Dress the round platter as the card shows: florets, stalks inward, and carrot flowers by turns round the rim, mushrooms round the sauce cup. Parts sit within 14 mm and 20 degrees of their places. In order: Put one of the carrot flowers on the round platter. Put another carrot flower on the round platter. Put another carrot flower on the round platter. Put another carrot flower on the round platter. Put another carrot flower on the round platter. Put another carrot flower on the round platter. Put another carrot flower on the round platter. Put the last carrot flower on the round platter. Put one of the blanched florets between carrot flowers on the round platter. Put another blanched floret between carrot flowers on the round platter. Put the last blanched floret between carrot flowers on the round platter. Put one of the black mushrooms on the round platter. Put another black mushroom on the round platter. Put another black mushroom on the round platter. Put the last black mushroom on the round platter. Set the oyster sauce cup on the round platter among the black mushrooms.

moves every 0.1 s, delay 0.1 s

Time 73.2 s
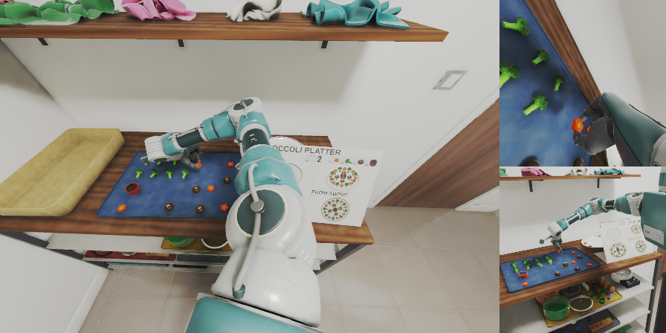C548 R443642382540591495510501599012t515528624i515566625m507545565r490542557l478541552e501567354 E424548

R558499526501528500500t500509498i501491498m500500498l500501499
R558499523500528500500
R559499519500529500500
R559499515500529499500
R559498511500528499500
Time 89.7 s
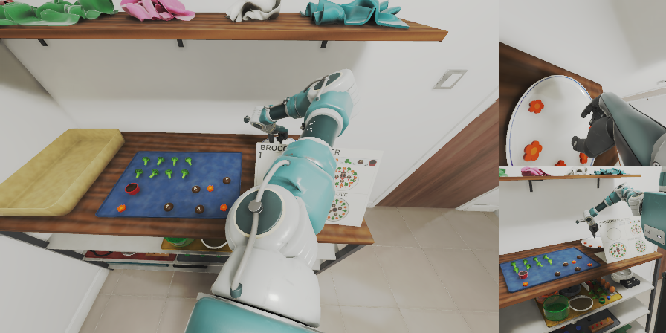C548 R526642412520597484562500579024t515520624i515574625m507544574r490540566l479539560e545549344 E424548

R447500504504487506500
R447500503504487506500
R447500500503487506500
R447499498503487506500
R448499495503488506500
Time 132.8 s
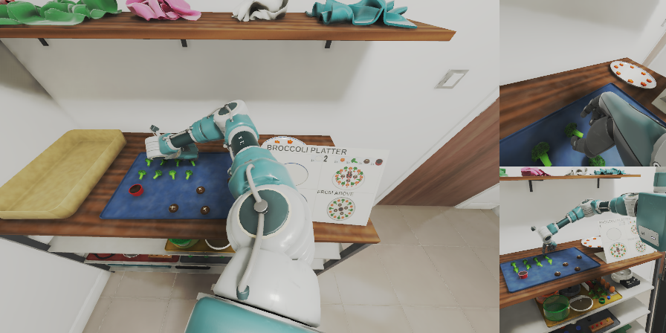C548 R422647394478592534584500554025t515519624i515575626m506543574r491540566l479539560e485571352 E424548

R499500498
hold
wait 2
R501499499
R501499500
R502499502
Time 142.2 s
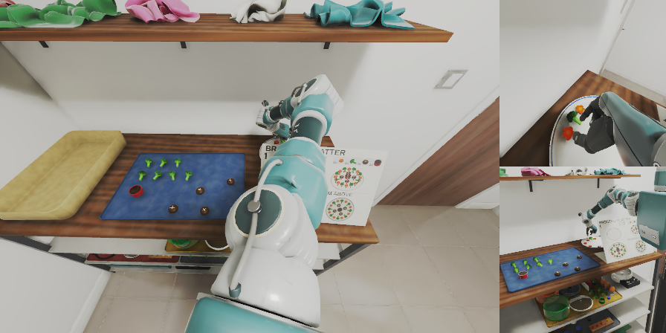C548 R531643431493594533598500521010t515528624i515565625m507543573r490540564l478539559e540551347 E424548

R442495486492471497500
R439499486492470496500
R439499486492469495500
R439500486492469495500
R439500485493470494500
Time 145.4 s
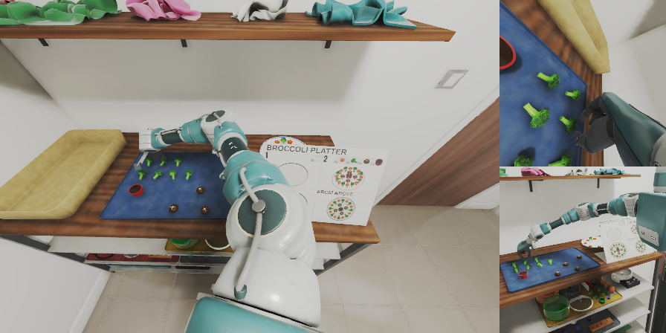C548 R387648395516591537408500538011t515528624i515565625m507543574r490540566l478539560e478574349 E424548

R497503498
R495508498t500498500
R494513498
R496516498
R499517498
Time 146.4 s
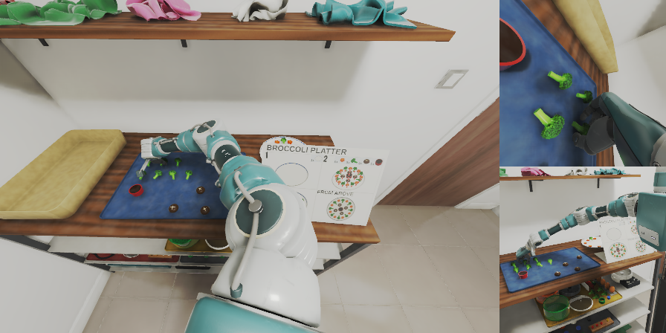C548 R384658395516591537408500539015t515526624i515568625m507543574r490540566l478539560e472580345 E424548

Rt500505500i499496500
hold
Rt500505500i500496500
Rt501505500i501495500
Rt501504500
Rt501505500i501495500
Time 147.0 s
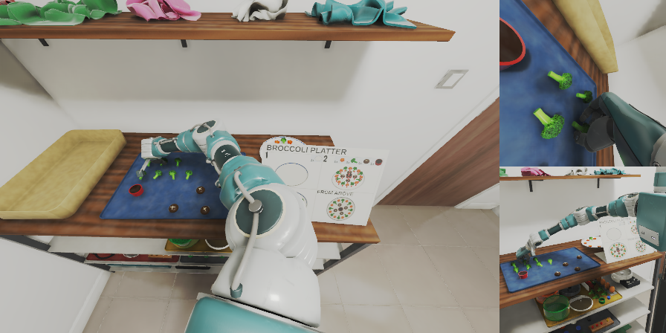C548 R384658395515591537408500539007t515531624i515564626m507543574r490540566l478539560e472580345 E424548

Rt500505500i500494500
hold
Rt500505500i501493500
Rt500505500i501492500
Rt500503499i501495498
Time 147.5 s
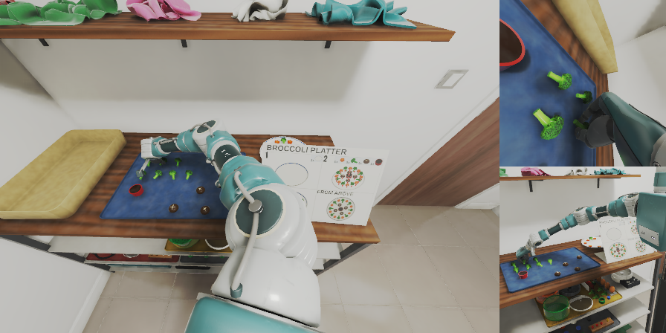C548 R384658395515591537408500539000t515537625i515560627m507543574r490540566l478539560e472580345 E424548

Rt501507497i502491496m500500499r500500499l501500499
Rt501511495i502487494m500500497r500500497l501501497
Rt501512495
Ri502488496m500500497r500500497
Rm500500497r500500497l501500498
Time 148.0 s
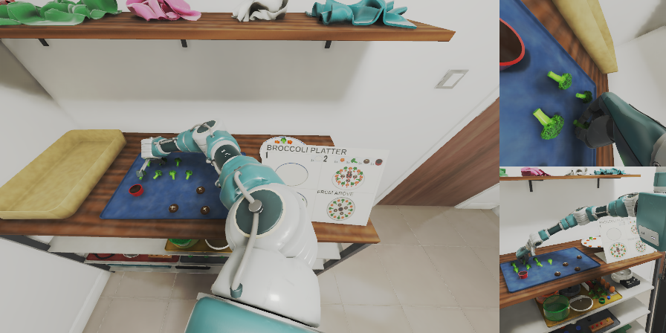C548 R384658395515591537408500539000t515538624i516558625m507544571r490540563l479540557e472580345 E424548

R502498498t502511497m500500497l501500498
R502494498m500500497r500500497l500500498
R502488499500501500500t502509498i502490497m500500497l500500498
R503480498t501506498i501494498m500500497r500501497l500500498
R509476497500504500500t501505498i501495498l500501498
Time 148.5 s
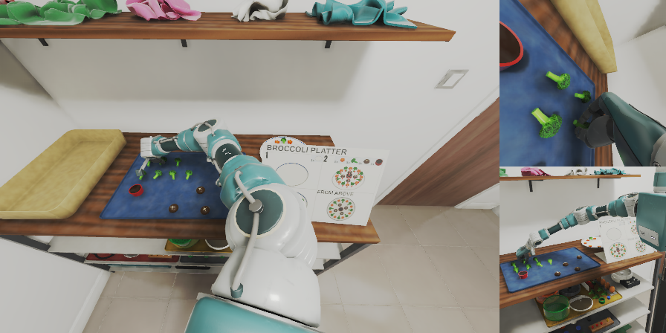C548 R384656395516591537408500539000t515537624i516558626m507544567r490540559l479540554e473578346 E424548

R518474498500509500500r500502499l500501499e515485509
R530475498500515500500r500501501l500501500
R542478498500521500500t501507498i500493498m500500501
R552484498500526500500i501492498m500501500
R559491499500530500500t501509498i501491498m500501499r500501499l500500499
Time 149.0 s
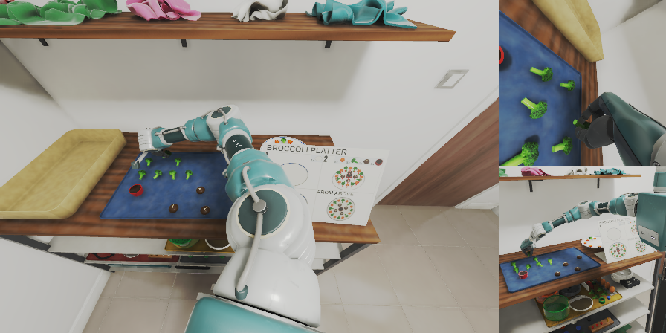C548 R399643395524591533421499561000t515537624i516558625m507544566r490542559l478541553e487570352 E424548

R563497499500532499500t502510497i502490497m500501498r499501498
R565499499499533499500t502511496i502489496l500501498
R565500499499533499500t502512496i502488496m500500498r500500498e526492503
R566500499500533500500e523490503
R566501499500533499500
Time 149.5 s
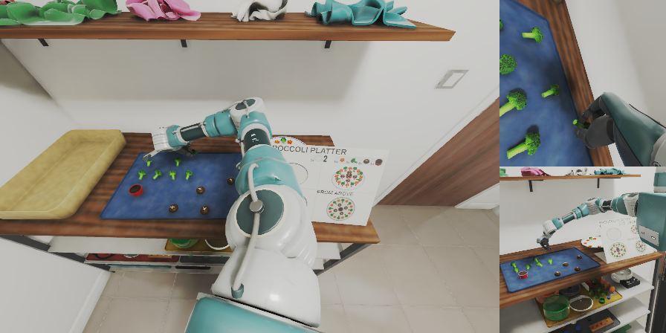C548 R428641394537592516461500592000t515538624i516558626m507545564r490543557l478542551e500568354 E424548

R566500499499533499500
R566500499499533499500
R567500499500533500500
R567500499500533500500
R567500499499533500500
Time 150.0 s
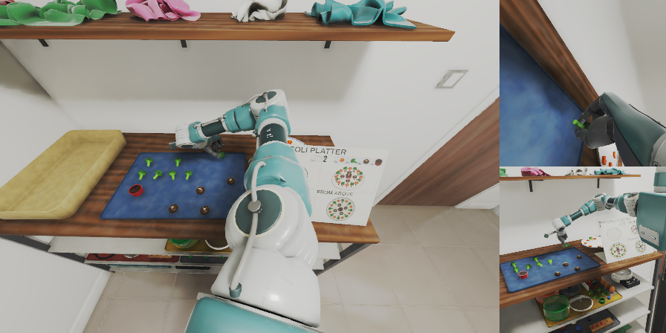C548 R462642394539592493518500598000t515538624i516558626m507545563r490543556l478542551e514563354 E424548

R567500499499533499500
R568499500500533499500
R568499500500533500500
R568499499500533500500
R567499498500533500500e522490493
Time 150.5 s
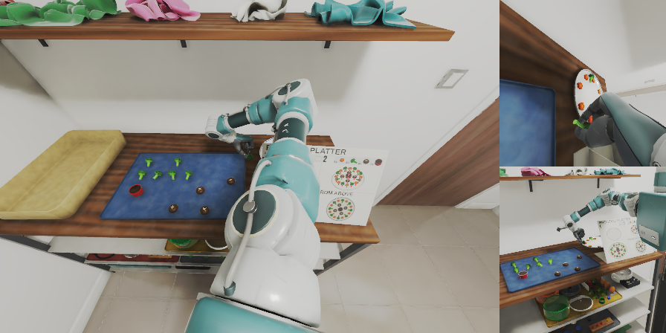C548 R500642393527592470574500567000t515538624i516558626m507545563r490543556l478542551e531554351 E424548

R567500498500532500500
R565503498500531500500
R563507498500530500500
R554511499500526500500
R543514499500521500500
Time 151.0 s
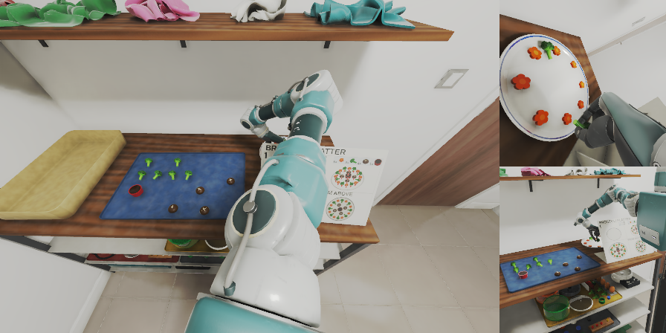C548 R533645392506592460599500516000t515538624i516558626m507545563r490543556l478542551e538550348 E424548

R529516499500514500500
R517518499500508499500
R507518499
R501516499
R500512499501500500500t502507498i501492497
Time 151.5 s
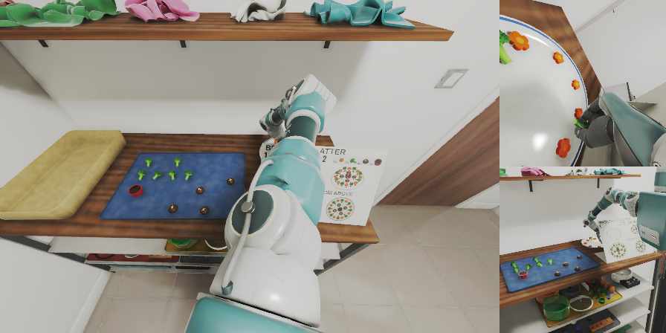C548 R544653392499591459600500497000t515538624i516558626m507545563r490543556l478542551e533554350 E424548

R500509499t502504499i501495498m500500501r500500501l501500501
R500505499m499500502r500500502l501499502
Rm499499503
Rt501507498i501494498
Rt501508498i501492498m500500501
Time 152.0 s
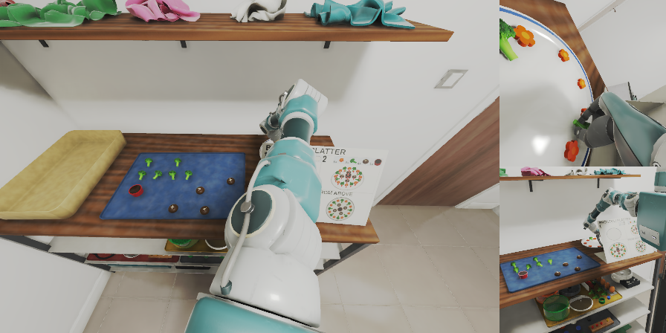C548 R544658393499591460600500497000t516537624i516558625m506544565r490543558l479541553e530556351 E424548

Rt501509497i501491497m500501499r500500499
Rt501505499i501496499m500500499
R499500497t501500500i501500500m500499500r500500501
Rt500499500i500501500m500499501r500500501
R499499498t500498500i500502500
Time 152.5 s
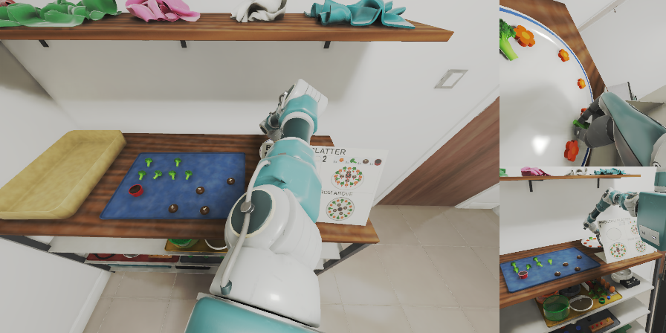C548 R544657393499592460600500497000t516536625i516558626m506544565r490542558l479541553e531556351 E424548

Rt500498500i499503500
R499498498t501497500i500504500
R499496497t500493500i499508500m500500502r500500502l500499502
R500493497i499505500m500501504r500500503l500500503
R499488498m500500504r500498505l500499503
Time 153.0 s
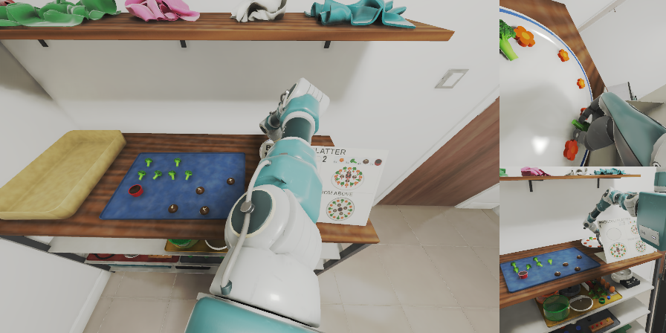C548 R544657392499591460600500497008t516531625i516564625m506544567r490542559l479540554e531555350 E424548

R498483499m500501504l500500503
R493479499500497500500m500500502r500498503
R484477502501492500500m500500502r500500502l500500502e509495497
R472478505502487500500m500500502r500500502e507497497
R460481508503482500500m500500502e502501499
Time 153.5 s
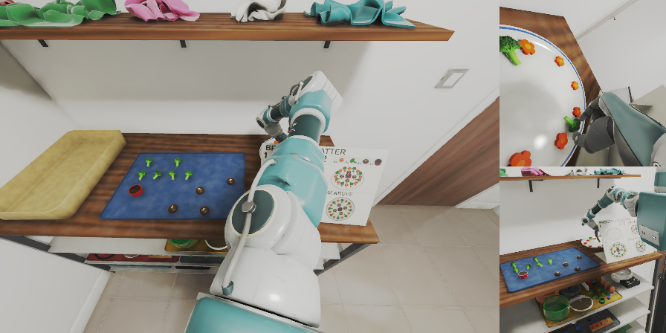C548 R539647394502592461600500505012t515528624i515566625m506544571r490540565l478540558e536551348 E424548

R449486510503477500500m500500502l500500501
R442492511503474501500m500500502
R438497511504472502500
R438500510504472502500l501499501
R439500508504471502500
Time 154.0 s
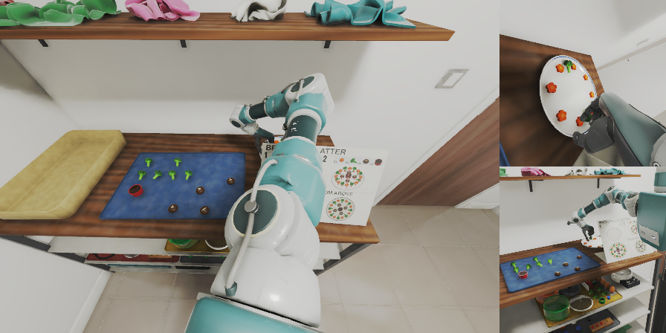C548 R512641400515594471588500547012t515528624i515566625m506544574r490540566l478540559e534552349 E424548

R439500505504471503500
R440499503504472504500
R440499501503472504500
R441499498503472504500
R441500495502471504500
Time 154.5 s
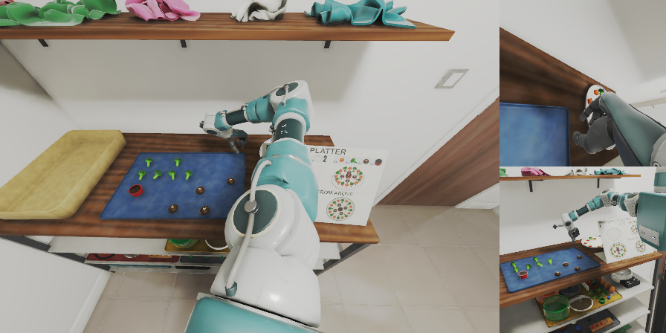C548 R478642403521597488549500587012t515528624i515566625m506544574r490540566l479539560e523558353 E424548

R441499492502471505500
R441499490502472505500
R441499487501472505500
R441500484500472505500
R441499482500472505500
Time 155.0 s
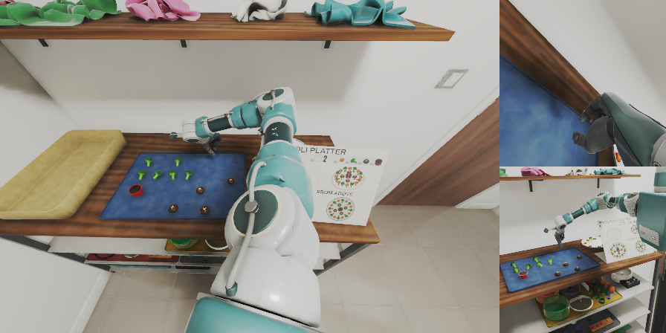C548 R446642399516599500499500600012t515528624i515566625m506544574r490540566l479539560e515562354 E424548

R442500479500472505500e480504502
R442501477499471505500e478504501
R441501475499471505500e477507500
R441504473498472505500
R441506472497472505500
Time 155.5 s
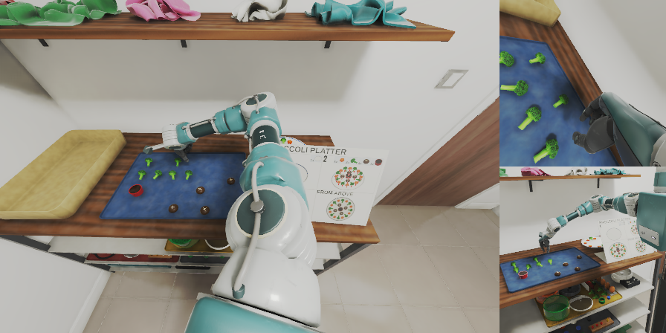C548 R417642388508600504453500588012t515528624i515566625m506544574r490540566l479539560e506565355 E424548

R444506472497473504500
R449507473498475504500
R457506477498480503500
R468506482498485502500
R480504489498490502500
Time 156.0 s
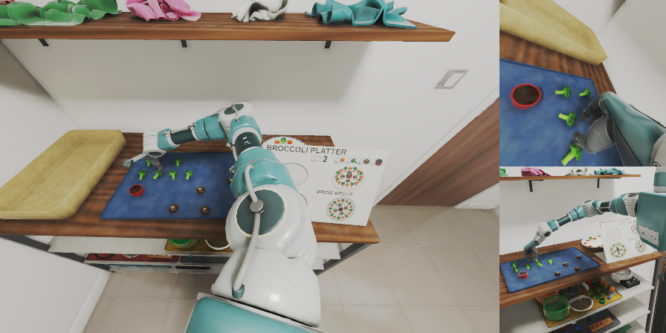C548 R389646374501600501419500559012t515528624i515566625m506544574r490540566l479539560e488572352 E424548

R491503494499495501500
R498502497500498501500
hold
hold
hold
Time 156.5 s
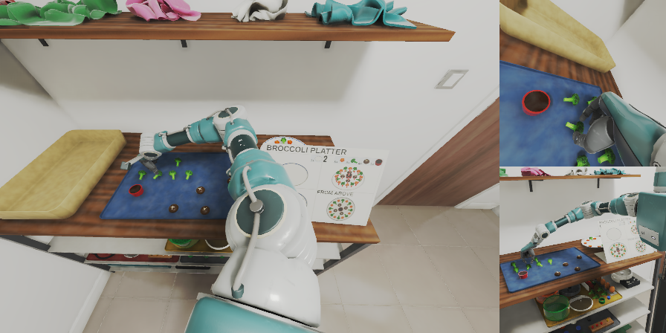C548 R386648373500600500416500554012t515528624i515566625m506544574r490540566l479539560e486573352 E424548

R499501499t500498500i500502500
R498503500500501500500
R496508500
R496513501500502500500
R497517500
R499517499e491506496
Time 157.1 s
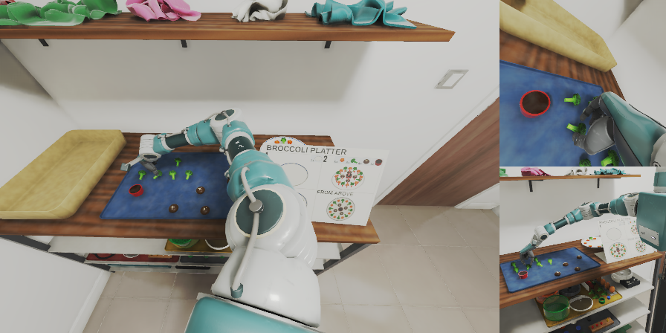C548 R385651374500600500417500556014t515526625i515568625m506544574r490540566l479539560e484575350 E424548

R501514499
R501510498
R502505499
hold
R501502499
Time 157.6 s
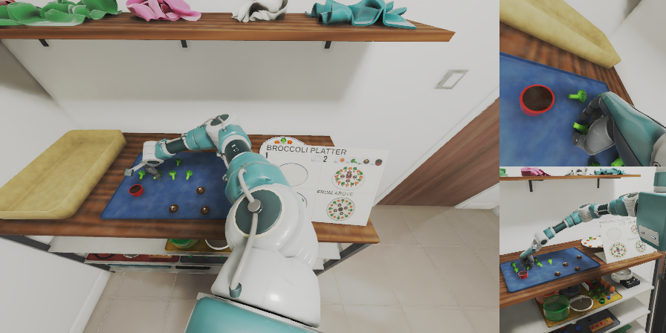C548 R384658374500600500417500556014t515526624i515568625m506544574r490540566l479539560e481577349 E424548

hold
Rt500503500i500497500
Rt500506500i500495500
hold
Ri500495500
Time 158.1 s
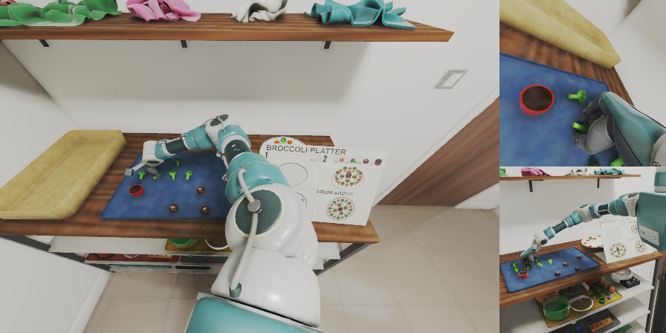C548 R384658374500600500417500556012t515527625i515564626m506544574r490540566l479539560e481577350 E424548

Rt500506499i501495500
Rt500506499i501495500
Rt500506500i501494500
Rt499504500i500495500
Rt499504500i500494500
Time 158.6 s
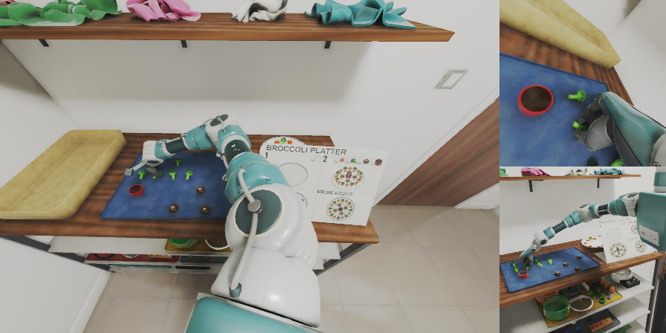C548 R384658375499600500417499556002t515534625i516558626m506544574r490540566l479539560e481577349 E424548

Rt500501500
Rt501505498i501493497m500500499l500500499
Rt501509497i502490496m500500497r500500497l500500498
Rt501512496i502488495l501500497
Rm500500497
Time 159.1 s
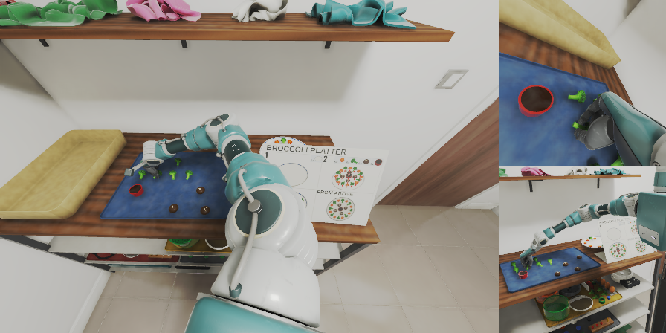C548 R384658374499600500417499556000t515535624i516556626m506544573r490540564l479539558e481577349 E424548

R502501497i502488495m500500497r500500497l501500497
R502498497m500500497
R502493497t502511497m500500497r500500497l500500498
R503484499i502488496m500500497r499500497l500500498
R504477501
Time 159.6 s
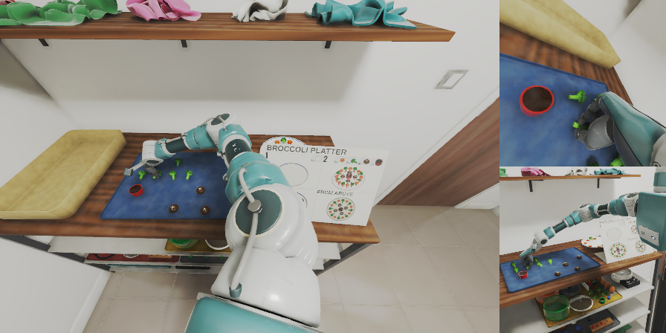C548 R384656374500600500417500556000t515535624i516555625m507544568r491540560l479539555e482577349 E424548

R509474507500501500500m500500497r500501497l500501498
R516474514
R526477523500502500500m500500497r500501498l500501498
R533480530500502500500
R539487536500503500500
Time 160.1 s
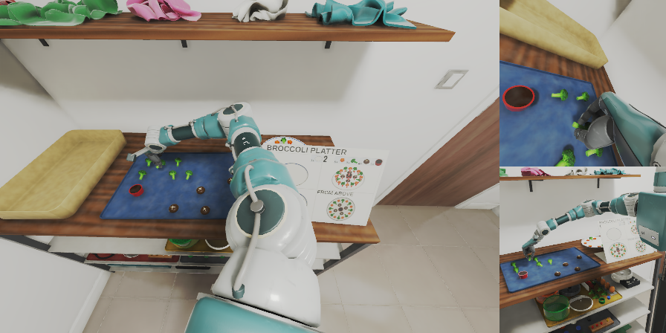C548 R392644382500600500419500558000t515535624i516555626m507544564r490541557l479540552e490571353 E424548

R542494540500503500500m500501499r499502499l500501499
R544498542500503500500
R544498542500503500500
R543498542500503500500
R541499540500503500500
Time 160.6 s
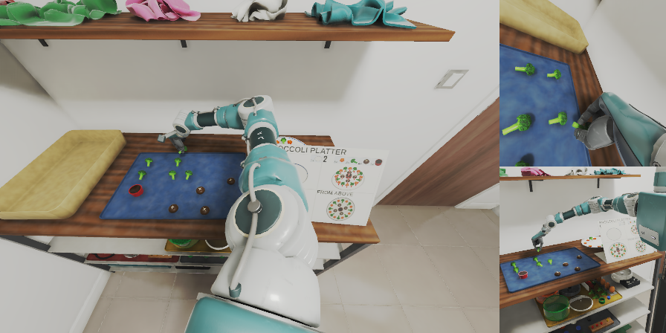C548 R414642404500600500422500562000t515535624i516555626m507545563r490543556l478541551e504567354 E424548

R535499533500503500500
R529498526501503500500
R520498517
R513498510
R506499503
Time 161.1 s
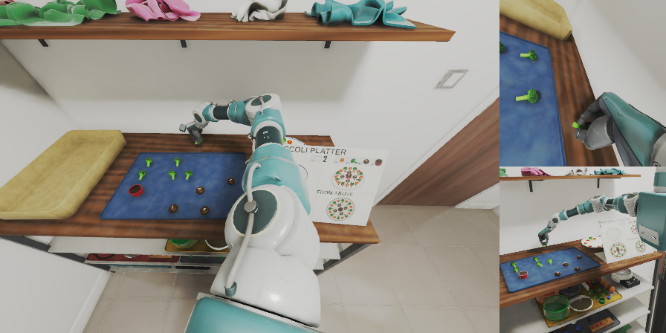C548 R429642419500600500424500565000t515535624i516555626m507545563r490543556l478541551e509566354 E424548

R502499500
hold
hold
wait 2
R501499497
R501499496
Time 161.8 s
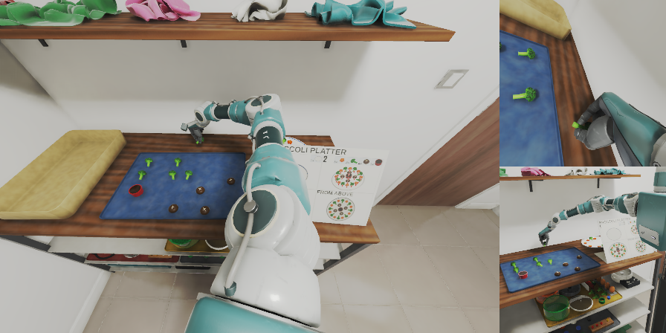C548 R429642420500600500424500565000t515535624i516555626m507545563r490543556l478541551e509566354 E424548

hold
hold
hold
B497499500
B491498500
B481496500
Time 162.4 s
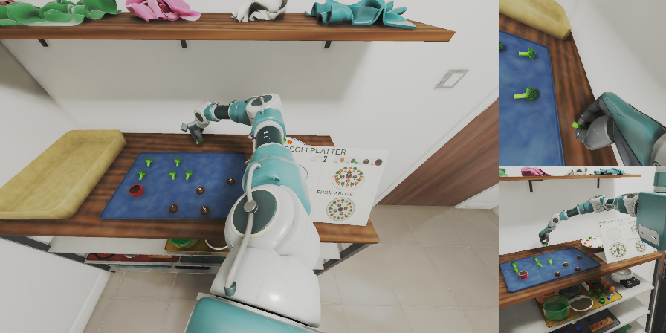C548 R429642420500600500424500565000t515535624i516555626m507545563r490543556l478541551e510566354 E424548

B470493500
B460491500
B452489500
B445488500
B440486501
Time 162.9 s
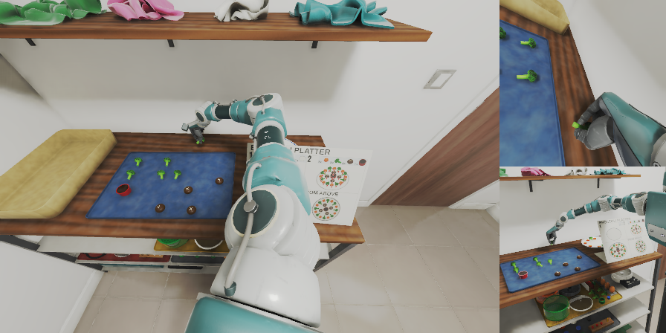C548 R430642420500600500424500565000t515535624i516555626m507545563r490543556l478541551e513566354 E424548

B436486501
B434485501
B434485500
B435485500
B438486500
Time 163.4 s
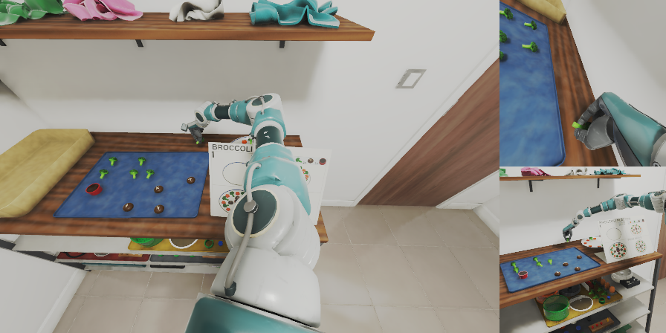C548 R429642420500600500424499565000t515535624i516555626m507545563r490543556l478541551e509566354 E424548

B442487501
B448488501
B455490500
R499499498 B463492500
B472494500
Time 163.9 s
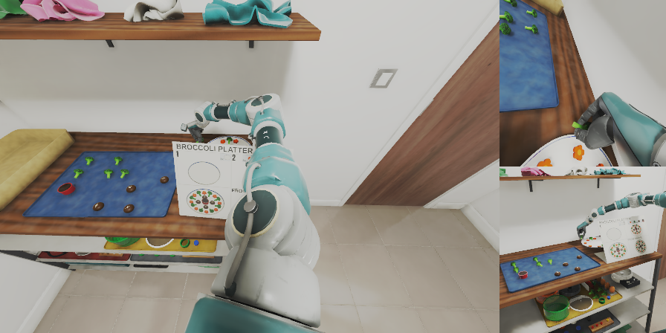C548 R428642419499600500424499565000t515535624i516555626m507545563r490543556l478541551e510566354 E424548

B483496501
B493498500
hold
Rt503512496i502489496
hold
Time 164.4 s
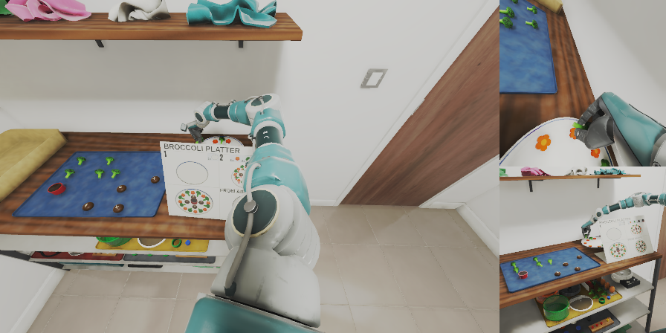C548 R429642419500600500424499565000t515535624i516555626m507545563r490543556l478541551e509566354 E424548

hold
hold
hold
hold
hold
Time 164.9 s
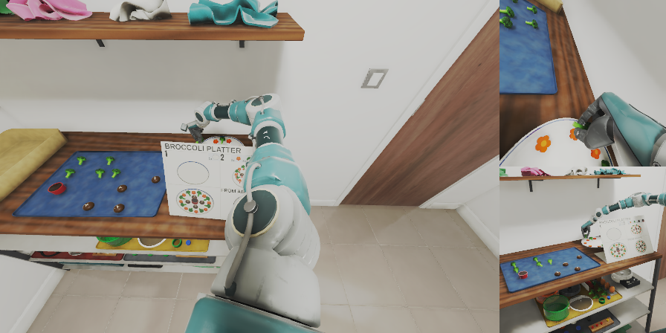C548 R429642420500600500424500565000t516536624i516555626m507545563r490543556l478541551e509566354 E424548

R506499499
R513498501500501500500
R524498504500502500500
R534498506500503500500
R546499509500503500500
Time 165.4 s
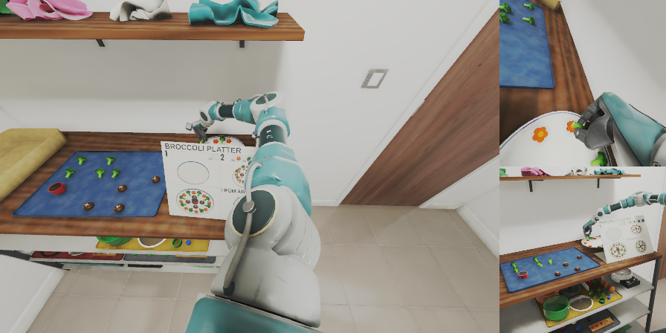C548 R438642422500600500426500567000t516536624i516555626m507545563r490543556l478541551e515563354 E424548

R554501512500504500500
R557505513500504500500t501511497i502488496
R554509512500504500500
R545513510500504499500
R535515507500503499500
